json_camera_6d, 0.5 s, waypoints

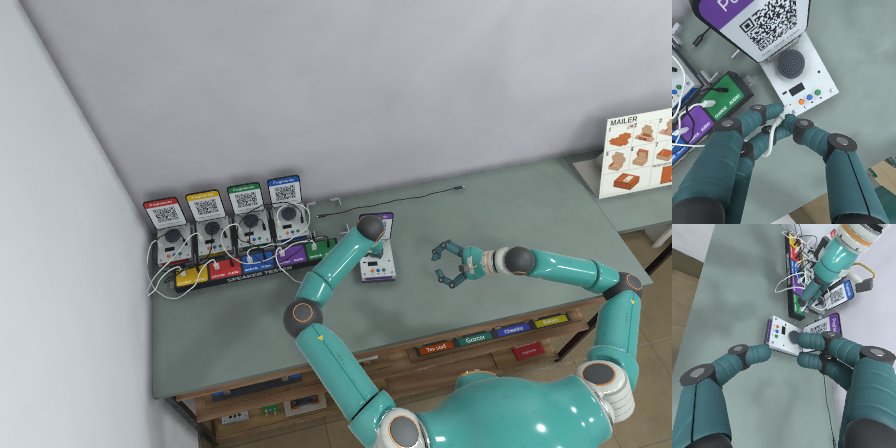R 280 116 1334, -78 10 61, -19 -98 -8, 25, tips 0 -21 130, 12 21 130, -12 21 131. L 94 83 1453, 2 30 95, 86 48 -17, 0, tips 0 6 142, 12 -9 147, -12 3 144. Base. Camera 1388, -1 -59 -80
{"right": {"position": [0.280, 0.116, 1.334], "rotation": [-0.594, 0.176, -0.785, -0.186, -0.979, -0.079], "gripper": 0.025, "thumb": [0.000, -0.021, 0.130], "index": [0.012, 0.021, 0.130], "middle": [-0.012, 0.021, 0.131]}, "left": {"position": [0.094, 0.083, 1.453], "rotation": [0.505, -0.826, 0.250, 0.863, 0.476, -0.169], "gripper": 0.000, "thumb": [0.000, 0.006, 0.142], "index": [0.012, -0.009, 0.147], "middle": [-0.012, 0.003, 0.144]}, "base": [0.000, 0.000, 0.000]}

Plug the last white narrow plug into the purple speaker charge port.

{"right": {"position": [0.282, 0.118, 1.333], "rotation": [-0.598, 0.172, -0.783, -0.186, -0.980, -0.074], "gripper": 0.026, "thumb": [0.000, -0.021, 0.130], "index": [0.012, 0.021, 0.131], "middle": [-0.012, 0.021, 0.131]}, "left": {"position": [0.095, 0.091, 1.497], "rotation": [0.729, -0.561, 0.393, 0.659, 0.731, -0.177], "gripper": 0.000, "thumb": [0.000, -0.017, 0.128], "index": [0.012, 0.015, 0.134], "middle": [-0.012, 0.020, 0.133]}, "base": [0.000, 0.000, 0.000]}
